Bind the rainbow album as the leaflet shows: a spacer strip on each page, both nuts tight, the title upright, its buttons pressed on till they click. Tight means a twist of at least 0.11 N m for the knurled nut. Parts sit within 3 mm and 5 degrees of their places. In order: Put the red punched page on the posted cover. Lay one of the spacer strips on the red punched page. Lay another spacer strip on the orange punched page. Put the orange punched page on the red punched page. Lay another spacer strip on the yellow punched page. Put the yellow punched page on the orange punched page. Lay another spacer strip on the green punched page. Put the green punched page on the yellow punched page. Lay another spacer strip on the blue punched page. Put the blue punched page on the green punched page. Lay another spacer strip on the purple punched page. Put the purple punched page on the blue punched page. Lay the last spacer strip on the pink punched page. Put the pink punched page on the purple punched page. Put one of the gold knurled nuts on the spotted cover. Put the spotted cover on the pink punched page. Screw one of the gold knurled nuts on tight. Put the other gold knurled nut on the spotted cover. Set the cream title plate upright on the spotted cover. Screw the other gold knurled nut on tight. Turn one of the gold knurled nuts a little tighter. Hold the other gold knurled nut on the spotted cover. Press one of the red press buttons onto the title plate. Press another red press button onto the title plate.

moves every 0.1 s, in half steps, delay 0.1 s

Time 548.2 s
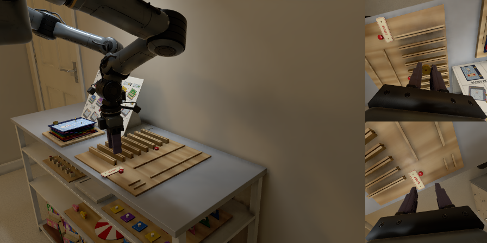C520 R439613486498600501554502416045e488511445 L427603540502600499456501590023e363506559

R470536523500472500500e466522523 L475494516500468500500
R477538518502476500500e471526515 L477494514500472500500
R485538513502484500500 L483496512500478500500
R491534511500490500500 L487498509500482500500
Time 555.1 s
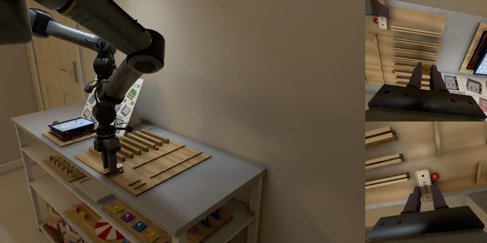C520 R433632491497600500571502429030e476521449 L421602544502600500432502574023e355506561

R502472500
R500470500
R500470500
R500478500
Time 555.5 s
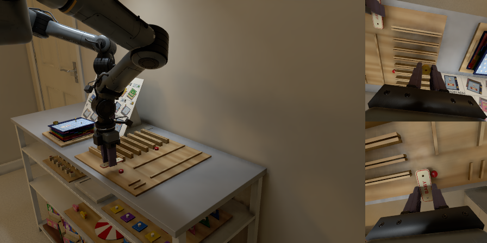C520 R433626491498600500570502429030e479518449 L420602544502600500432502574023e355506561

R500486498
hold
R500498500
hold
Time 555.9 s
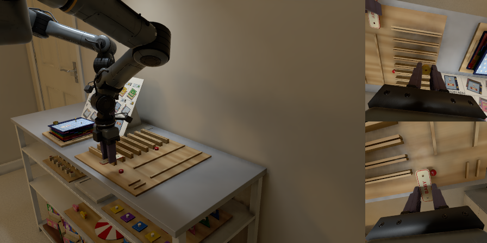C520 R433624491497600500570502429030e479517449 L420602544502600500432502573023e355506561

hold
R508488497500508500500
R518476494500518500500
R525468492500524500500
R527464490500526500500
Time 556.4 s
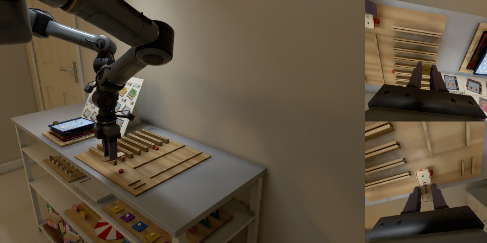C520 R436619490498600501562502421030e483516446 L421602544502600500432502574023e355506561

R529462487500528500500
R535462485500532500500
R539468483500534500500
R540474480500534500500
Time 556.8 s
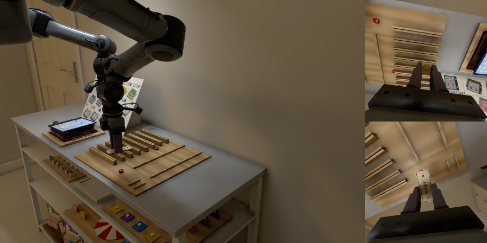C520 R442612487498600502544503410030e489513442 L420602544502600500432502573023e355506561

R542482480500534500500
R547486482500534500500
R550490480498534500500
R550492478498534500500e525486462
